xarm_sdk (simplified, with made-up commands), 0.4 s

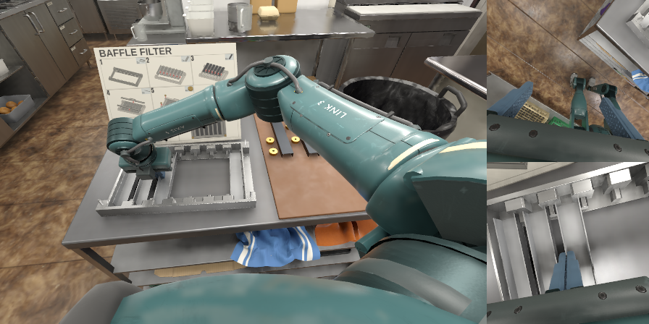R 567 -38 24, 31 -15 -94, -44 -90 0, 1. L 336 277 239, 0 1 -100, 0 -100 -1, 110. Base. Head -30 46. Camera 99 -40 492, 60 -35 -72, -50 -87 0
right.set_servo_cartesian([566.9, -37.7, 23.6, -179.8, -20.2, -26.2])
right.set_gripper_position(5)
left.set_servo_cartesian([336.4, 277.4, 238.9, -179.6, -0.1, 0.0])
left.set_gripper_position(850)
base.move(0.0, 0.0, 0.0)
head.move(-30.1, 46.0)

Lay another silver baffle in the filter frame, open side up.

right.set_servo_cartesian([566.9, -37.7, 21.6, -179.8, -20.2, -26.1])
right.set_gripper_position(121)
left.set_servo_cartesian([336.6, 277.4, 238.9, -179.6, -0.1, 0.0])
base.move(0.0, 0.2, 0.0)
